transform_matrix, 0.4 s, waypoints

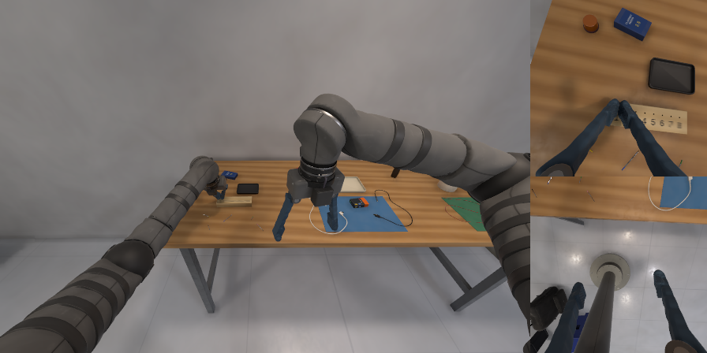R 399 -115 272, 0 0 -100, 17 -99 0, 124. L 781 166 45, 45 -4 -89, -5 -100 2, 0. Camera 107 -4 642, 80 -4 -59, -5 -100 0
right matrix: 0.986 0.165 0.000 0.399 0.165 -0.986 0.001 -0.115 0.000 -0.001 -1.000 0.272; gripper: 0.124
left matrix: 0.890 -0.048 0.453 0.781 -0.036 -0.999 -0.036 0.166 0.454 0.016 -0.891 0.045; gripper: 0.000

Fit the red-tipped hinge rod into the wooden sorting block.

right matrix: 0.986 0.165 0.000 0.400 0.165 -0.986 0.001 -0.115 0.000 -0.001 -1.000 0.272
left gripper: 0.025
